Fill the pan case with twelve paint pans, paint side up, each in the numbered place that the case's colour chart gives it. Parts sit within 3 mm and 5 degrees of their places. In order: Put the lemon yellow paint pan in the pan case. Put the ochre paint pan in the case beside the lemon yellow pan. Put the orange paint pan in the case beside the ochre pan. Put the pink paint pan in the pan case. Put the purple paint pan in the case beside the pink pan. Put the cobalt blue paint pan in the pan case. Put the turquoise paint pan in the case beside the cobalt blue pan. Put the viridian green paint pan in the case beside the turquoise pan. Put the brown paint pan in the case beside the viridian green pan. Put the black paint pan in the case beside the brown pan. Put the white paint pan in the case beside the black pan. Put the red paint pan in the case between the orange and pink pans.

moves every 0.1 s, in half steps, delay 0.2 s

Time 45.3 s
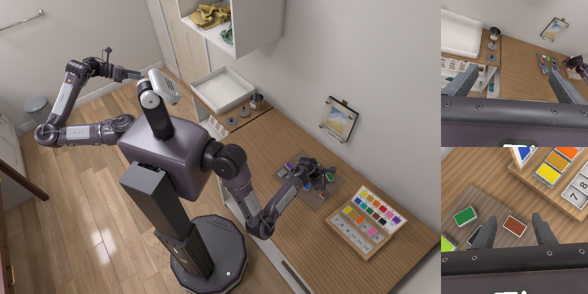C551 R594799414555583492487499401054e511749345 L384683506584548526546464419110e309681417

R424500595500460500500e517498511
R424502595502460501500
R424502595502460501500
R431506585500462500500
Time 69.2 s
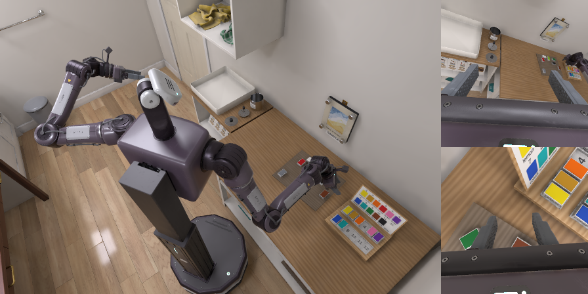C551 R611799416555583492488499401054e519749356 L384683506584548526546464419110e309681417

R500510562503462499500
R499512536503474499500e503502514
R498508516
R499502504500496500500
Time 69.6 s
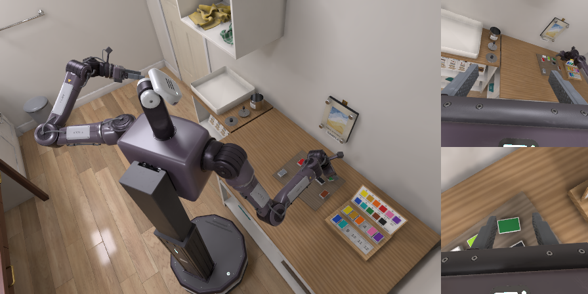C551 R611801433555583511521499402054e522749360 L384683506584548526546464419110e309681417

hold
hold
R501526498
R501548498
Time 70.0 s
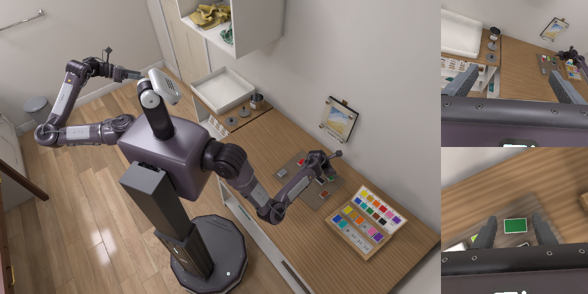C551 R611802435554583513524499403054e522749360 L384683506584548526546464419110e309681417

R501548498
R501534498502500501486
R499520497
hold
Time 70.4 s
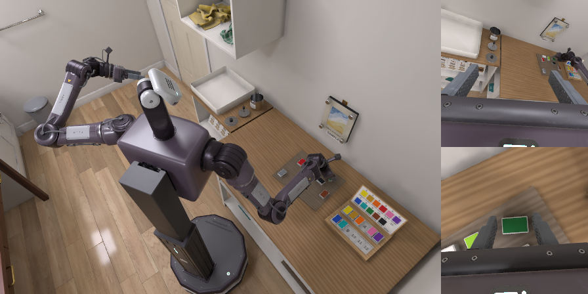C551 R611811435554583513524500403054e523749361 L384683506584548526546464419110e309681417

R498500499
hold
hold
hold
